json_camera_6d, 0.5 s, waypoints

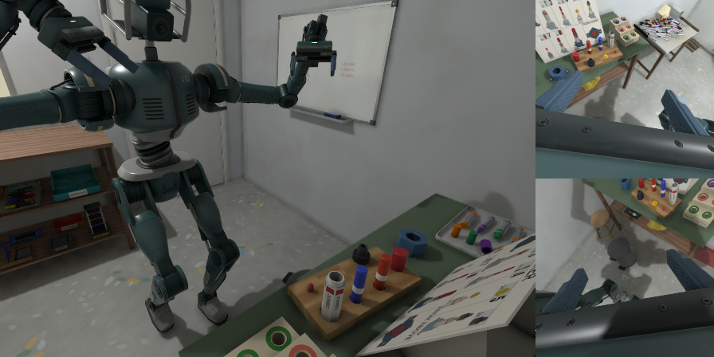R -309 -220 560, 72 59 36, -2 54 -84, 110. L 136 -328 826, -15 85 -51, -98 -7 17, 110. Base. Camera 496, 2 -90 -43
{"right": {"position": [-0.309, -0.220, 0.560], "rotation": [0.693, -0.599, -0.401, -0.019, 0.541, -0.841], "gripper": 0.110}, "left": {"position": [0.136, -0.328, 0.826], "rotation": [-0.106, -0.524, -0.845, -0.983, -0.070, 0.167], "gripper": 0.110}, "base": [0.000, 0.000, 0.000]}

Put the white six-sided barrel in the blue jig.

{"right": {"position": [-0.308, -0.221, 0.559], "rotation": [0.693, -0.599, -0.401, -0.019, 0.542, -0.840], "gripper": 0.110}, "left": {"position": [0.136, -0.327, 0.826], "rotation": [-0.107, -0.524, -0.845, -0.983, -0.070, 0.167], "gripper": 0.110}, "base": [0.144, -0.034, -0.079]}
